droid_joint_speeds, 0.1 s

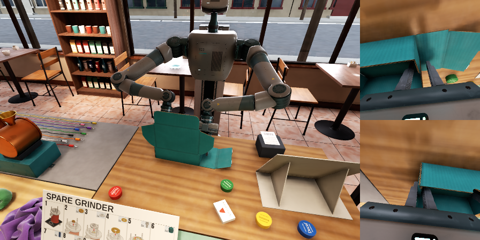R joints 59 48 -88 129 -152 85 -92, 563 -217 41, 54 -3 -84, 6 100 0, 15. L joints 75 20 -105 111 38 -80 98, 606 20 32, 52 -3 -85, 6 100 0, 40. Torso joints 675. Base. Camera 1375 62 756, -81 -17 -56, -20 98 -1

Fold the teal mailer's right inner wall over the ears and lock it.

[0.01, -0.01, 0.00, 0.01, -0.02, 0.02, 0.00, 0.94, 0.55, 0.02, 0.31, -0.17, 1.31, 0.03, -0.53, 0.68, -0.002, 0.000, 0.000, 0.00]
